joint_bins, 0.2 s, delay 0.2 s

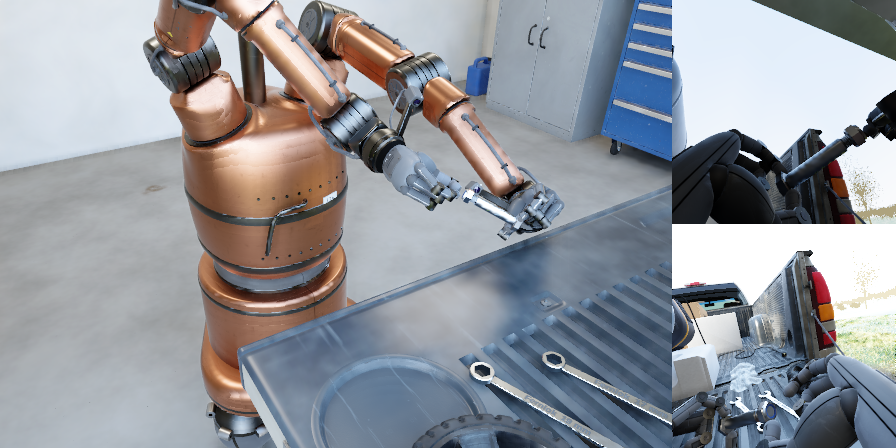R joints -1 48 12 108 19 -60 27, 654 -60 984, 76 51 -40, 62 -75 24, 16, tips 14 19 91, 14 60 91, 5 36 62, -8 34 55. L joints -6 93 -34 35 -32 -80 78, 718 -24 953, 31 -95 -10, -52 -8 -85, 7, tips 14 -25 90, 15 -52 91, 5 -38 52, -8 -36 47. Torso joints 67. Camera 1070 -562 1326, -69 50 -52, 59 81 -1

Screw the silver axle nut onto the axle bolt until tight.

128 130 121 126 109 122 121 51 128 128 128 128 128 128 128 128 128 128 128 128 128 128 128 129 128 127 128 0 128 128 128 128 128 128 128 128 128 128 128 128 128
